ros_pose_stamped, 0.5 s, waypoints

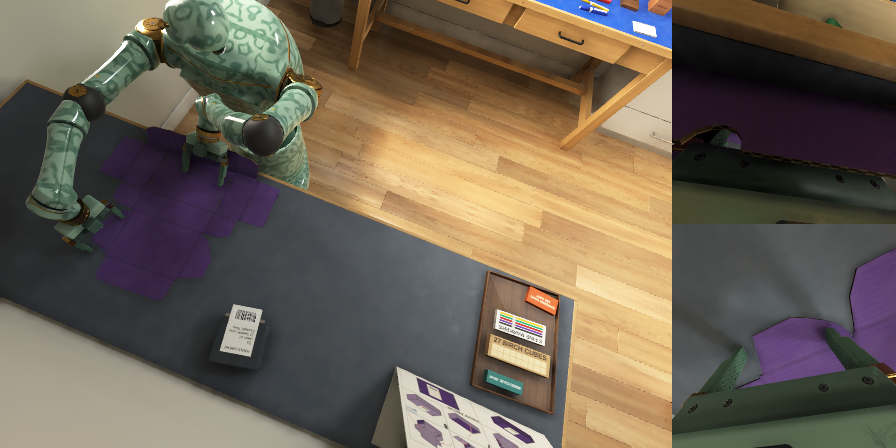R 723 -125 814, -3 2 -100, -98 18 3, 110. L 449 34 818, 61 0 -79, 0 100 0, 109. Base. Camera 848 530 1780, -39 -5 -92, -36 93 10
right_pose: {position: {x: 0.7234, y: -0.1250, z: 0.8142}, orientation: {x: 0.642, y: -0.767, z: -0.018, w: 0.005}}
right_gripper: {position: 0.1095}
left_pose: {position: {x: 0.4494, y: 0.0340, z: 0.8183}, orientation: {x: -0.001, y: 0.946, z: 0.001, w: 0.325}}
left_gripper: {position: 0.1092}
base: {forward: 0.0000, left: 0.0000, turn_left: 0.000}

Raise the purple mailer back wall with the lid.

right_pose: {position: {x: 0.7160, y: -0.1128, z: 0.8122}, orientation: {x: 0.664, y: -0.747, z: -0.025, w: 0.009}}
right_gripper: {position: 0.1100}
left_pose: {position: {x: 0.4484, y: 0.0344, z: 0.8080}, orientation: {x: 0.001, y: 0.951, z: 0.008, w: 0.309}}
left_gripper: {position: 0.1100}
base: {forward: -0.0002, left: 0.0000, turn_left: 0.000}
